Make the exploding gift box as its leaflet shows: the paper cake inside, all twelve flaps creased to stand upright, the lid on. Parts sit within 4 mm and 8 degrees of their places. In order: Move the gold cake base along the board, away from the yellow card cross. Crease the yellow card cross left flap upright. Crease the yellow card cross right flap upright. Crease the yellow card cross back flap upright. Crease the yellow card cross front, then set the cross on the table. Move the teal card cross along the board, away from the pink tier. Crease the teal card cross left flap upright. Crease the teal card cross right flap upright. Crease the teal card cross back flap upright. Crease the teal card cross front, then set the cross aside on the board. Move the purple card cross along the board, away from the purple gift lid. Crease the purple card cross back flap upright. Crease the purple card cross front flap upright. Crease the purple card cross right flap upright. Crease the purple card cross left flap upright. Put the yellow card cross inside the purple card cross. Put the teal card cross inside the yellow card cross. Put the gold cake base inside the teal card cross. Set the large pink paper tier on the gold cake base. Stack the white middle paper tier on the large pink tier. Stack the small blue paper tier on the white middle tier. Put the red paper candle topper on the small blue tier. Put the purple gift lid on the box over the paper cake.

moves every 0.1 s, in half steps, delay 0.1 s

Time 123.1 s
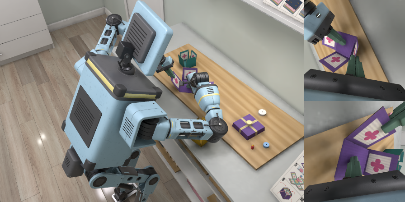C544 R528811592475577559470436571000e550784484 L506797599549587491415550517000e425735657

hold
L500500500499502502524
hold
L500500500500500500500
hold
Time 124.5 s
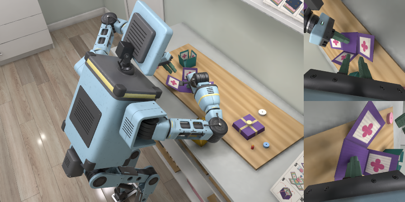C544 R528811592475577559470436570000e550784484 L507790603555583490431553550028e419732657

L533480533541568473500
L532482530540568474500
L530484527539566476500
L529490522538562475504e493504501
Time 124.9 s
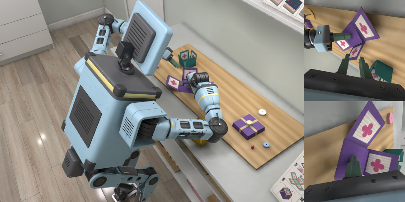C544 R528811592475577559470436571000e550784484 L514786610564575482476541588029e414734658

L531496519538562475500
L532506512531552479500
L538524504516528490500
L541538497
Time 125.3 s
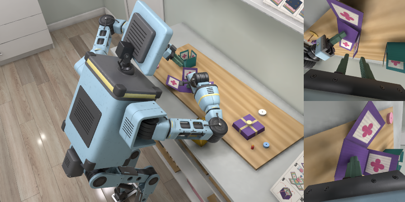C544 R528811592475577559470436571000e550784484 L520786613567569473519520596033e414736659

L537542491
L526534490
L513518495
L504506500501500498468
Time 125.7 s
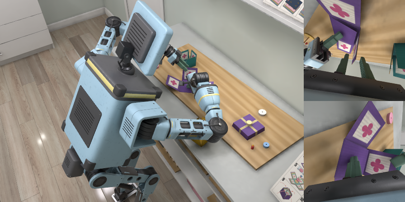C544 R528811592475577559470436570000e550784484 L527793611566570472520519596033e422739658

hold
hold
hold
hold
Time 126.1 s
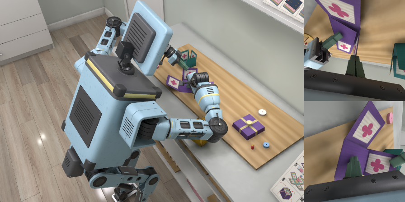C544 R528811592475577559470436570000e550784484 L527794611567569472520519596001e423740658

hold
R502496505
R504462520
R505428533
R505410537
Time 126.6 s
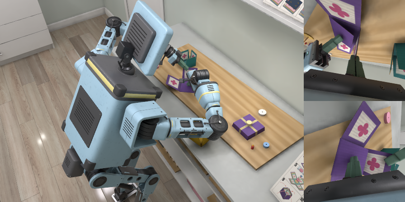C544 R529806595475577559470436571000e550782487 L527793611567569473520519596001e422740658

R503422523
R497450492
R493478468
R494498460
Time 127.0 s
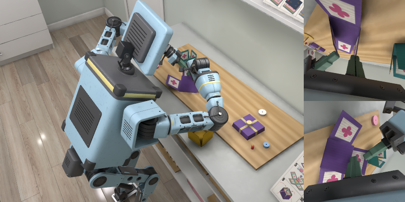C544 R529792597475577559470436571000e551774493 L527793611567569472520519596001e423740658

R491510461
R491516456
R491520452
R489524451
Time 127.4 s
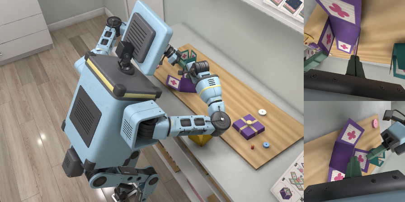C544 R527790589475575561471434569000e553774485 L527793611567569473520519596001e423740658

R492526459
R495530478
R500522496
R505504504
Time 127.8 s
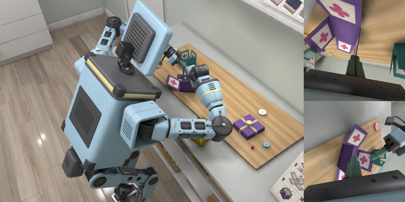C544 R526789582475575561471434569000e553775478 L527793611567569473520518596001e423740658

R514492504495498498500 L504500500499506502500
R531492490496490498500 L513500499499522502500
R546494472498484499500 L523500497500536500500e522534501
R557500462500482500500 L529500494500546500500e531562499
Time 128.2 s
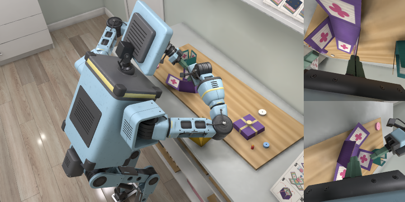C544 R530788581472577557467436570000e554773479 L529793611563570466530519594001e424740658

R564506456500480500500 L530500492500552500500e550576492
R570510453500476500500 L528502491500554500500e556564484
R578514445500472500500 L525504487500552500500
R577524447501474498500 L521502488501540498500
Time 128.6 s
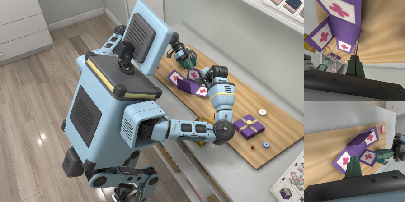C544 R544789571463577552456436563000e554773471 L535793610546569445562519576001e433754656

R561552457500480500500 L510502493501520498500
R538564474500488500500 L501502498
R517566488 L500502500
R505552498499498497500
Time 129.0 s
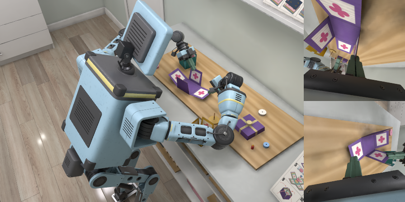C544 R555800563456576547449435557000e553776467 L537793608539569439572519567001e440757653

R502526501
hold
hold
R498516505 L496500505495500496500
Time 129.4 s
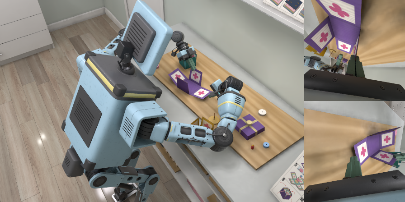C544 R556805563457577547448436557000e552779467 L537793608539569439572519567001e440757653

R494532508 L491498509489500491500
R492540512 L490496513484500486500
R492534514 L490496513486500487500
R480520524 L492498507493500492500
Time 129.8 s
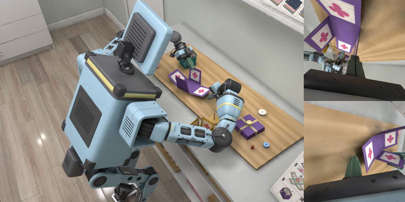C544 R555811565457577547448436557000e551781467 L536792610544560433573519565001e436761654

R473500531
R469476534 L504504495506500505500
R474450528 L509506491512500512500
R472444529 L509506489516500514500
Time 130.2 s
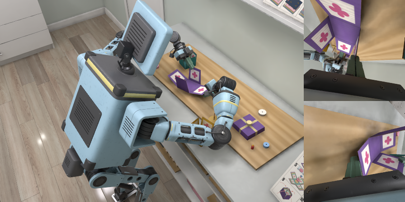C544 R549809571457577547448436557000e551782472 L536792610544561434573519565001e435762655

R466452537e507476532 L509506489514500513500
R458468545 L507504494509500509500e519478493
R456480548
R455494550
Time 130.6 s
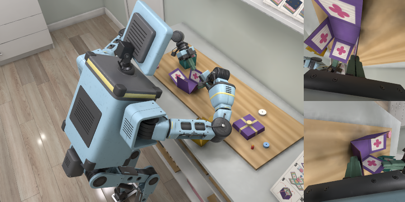C544 R541800579457577547448436557000e552777479 L537793608538569439572519567001e440757653

R455508550
R457526546
R464540541
R477556527
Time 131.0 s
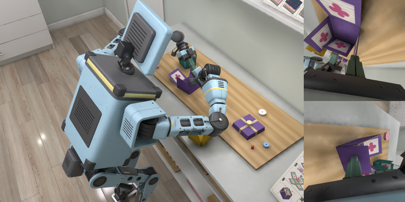C544 R532803589457577547448437557000e551778488 L537793608539569439572519567001e440757653

R490560513
R497540503502500501500
hold
R500512500
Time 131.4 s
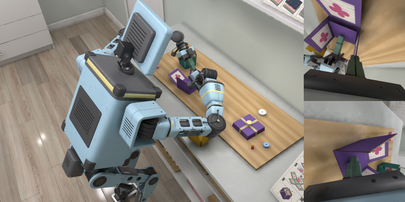C544 R529811592457577548448436556000e548783490 L537793608539569439572519567001e440757653

R500512500497500501500
hold
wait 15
R497506501
R489478510
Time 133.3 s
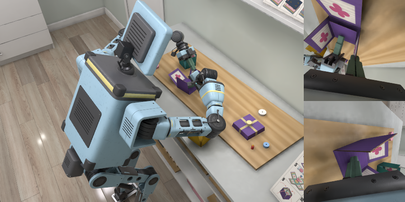C544 R529811592457576548448436556000e548783490 L537793608539569439572519567001e440757653

R478444523
R473420530 L500502500
R478420523
R497442503
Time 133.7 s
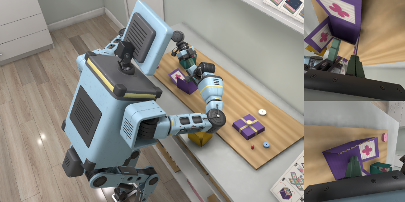C544 R526801596457577547448436557000e549778496 L537793608539569439572519567001e440757653

R517468481
R531490466
R534498463
R534502465
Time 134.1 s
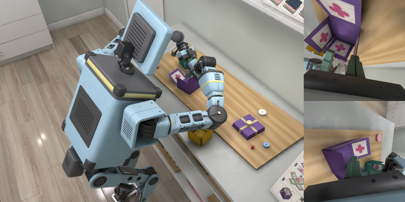C544 R528793594457577547448436557000e550774494 L537793608539569439572519567001e440757653

R528500471
R517502481
R505498494
R497480501
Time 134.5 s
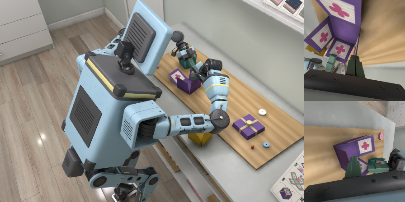C544 R534793587456577547448436557000e552775489 L537793608539569439572519567001e440757653

R492462503499504502510
R486466496491524516508
R482478487479546532514
R479490479474560543500
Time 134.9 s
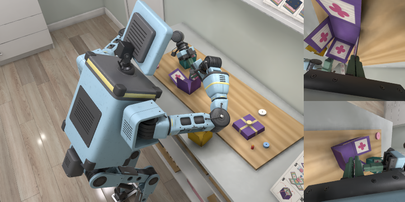C544 R532787587456576548456435562006e552772489 L537793608539569439572519567001e440757653

R476496476471568549510
R474500475468572551500e506504452
R476500476468572551508
R478504481470572552500
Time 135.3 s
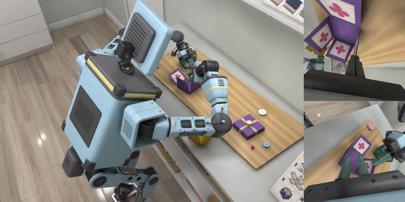C544 R527785583456572554513446583021e553773481 L537793608539569439572519567001e440757653

R478508486471570550503
R476518494476552538500
R475528502485532524500
R476538515492516512500
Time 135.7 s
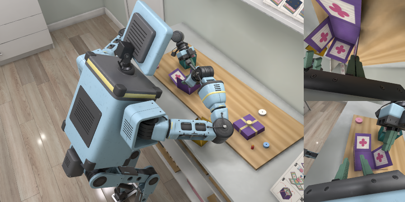C544 R522787579460570560566476572032e554774474 L537793608539569439572519567001e440757653

R479540521
R490526517
R498508505501500498468
R500500500
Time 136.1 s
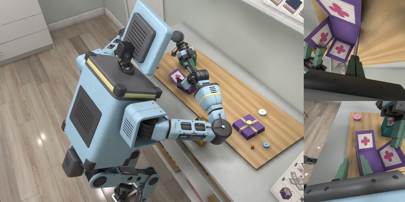C544 R518795583461570560572482567032e552778477 L537793608539569439572519567001e440757653

hold
hold
L500502500502500501525
hold
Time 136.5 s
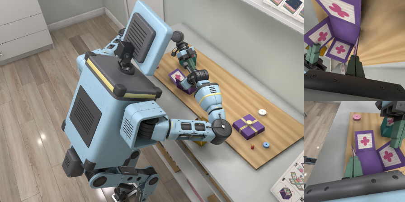C544 R518795583462570561572481567001e552778477 L537793608539569439572519567001e440757653

hold
hold
hold
hold
hold
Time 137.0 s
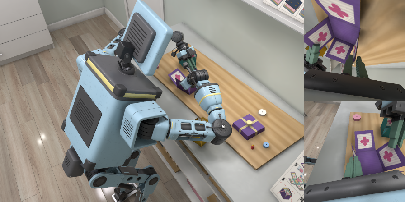C544 R518795583462570561572481567001e552778477 L537794608539569439572519567019e440757653

hold
L499496502
L490486513
L478474525497498501495
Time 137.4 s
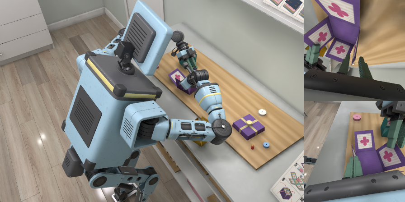C544 R518795583462570561572481567001e552778477 L537793609538570439572519567026e440756653

L458476529489478515500
L441486528481456531493
L428498524475442541500e416474526
L418506522471434544495
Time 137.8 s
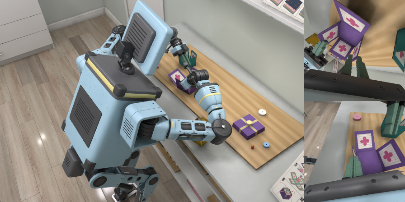C544 R518795583462570561572481567001e552778477 L527789615541570442552535578014e431754657

L414510520470432548500
L416512521470432548493
L424516518471432549500
L433524516472434547500e436486502
